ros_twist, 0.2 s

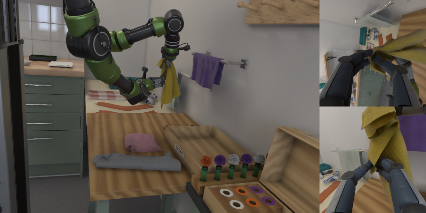R 512 268 238, 83 54 16, 55 -84 0, 0, tips 0 -5 146, 12 5 148, -12 4 147. L 520 239 338, 12 88 -46, 7 -47 -88, 0, tips 0 6 143, 12 -8 145, -12 -9 145. Camera 199 -919 455, 25 93 -28, 97 -23 10

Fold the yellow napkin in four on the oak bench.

right_twist: {linear: {x: -0.017, y: -0.010, z: 0.027}, angular: {x: -0.10, y: 0.10, z: 0.06}}
right_gripper: {position: 0.000}
right_thumb: {thumb_x: 0.000, thumb_y: 0.000, thumb_z: 0.000}
right_index: {index_x: 0.000, index_y: 0.000, index_z: 0.000}
right_middle: {middle_x: 0.000, middle_y: 0.000, middle_z: 0.000}
left_twist: {linear: {x: 0.001, y: 0.027, z: 0.026}, angular: {x: 0.03, y: -0.01, z: -0.43}}
left_gripper: {position: 0.000}
left_thumb: {thumb_x: 0.000, thumb_y: 0.000, thumb_z: 0.000}
left_index: {index_x: 0.000, index_y: 0.000, index_z: 0.000}
left_middle: {middle_x: 0.000, middle_y: 0.000, middle_z: 0.000}
